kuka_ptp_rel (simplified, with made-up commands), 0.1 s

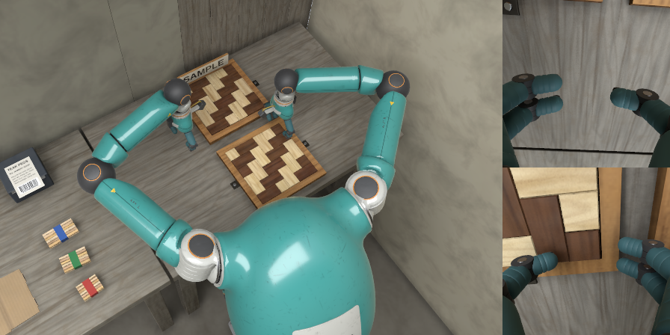R joints 120 71 -81 114 100 -86 59, 476 -170 36, 0 -1 -100, 99 17 0, 58, tips 0 -37 137, 12 38 141, -12 38 141. L joints 116 63 -63 104 -80 101 -99, 501 144 97, 0 0 -100, -98 -22 0, 44, tips 0 31 130, 12 -29 131, -12 -30 131. Torso joints 344. Base. Camera -292 314 1423, 42 -22 -88, -37 -93 5

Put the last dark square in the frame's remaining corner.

R: PTP_REL {A1 0.13, A2 1.33, A3 0.33, A4 -1.20, A5 0.57, A6 -0.79, A7 -0.19}
R: GRIP(69.6)
R: SET_index({index_x 0.0, index_y 1.5, index_z 1.0})
R: SET_middle({middle_x 0.0, middle_y 1.6, middle_z 0.9})
L: GRIP(43.4)
